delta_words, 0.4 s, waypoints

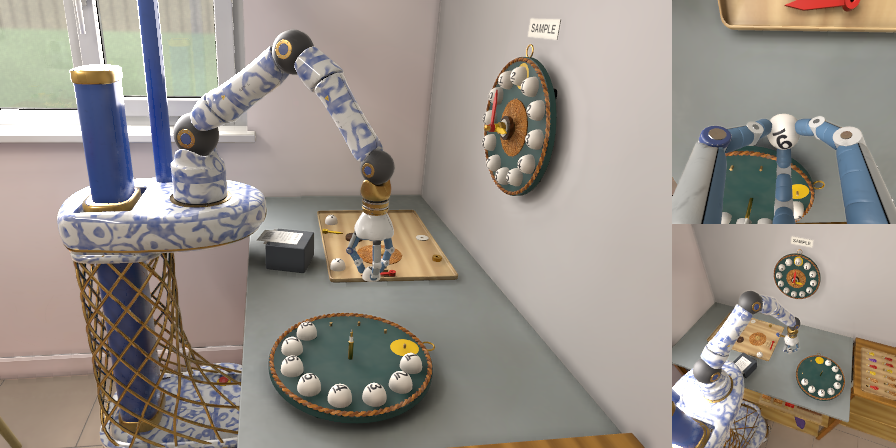R 101 560 1079, 1 100 0, 92 -1 -40, 30, tips 0 -24 145, 20 11 145, -20 11 145. Base. Camera 660, 1 38 92, 100 -3 0

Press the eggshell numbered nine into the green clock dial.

R left 44 up 11 near 65 ccw 33 close 15t500524488i472483482m530483480 B500500500
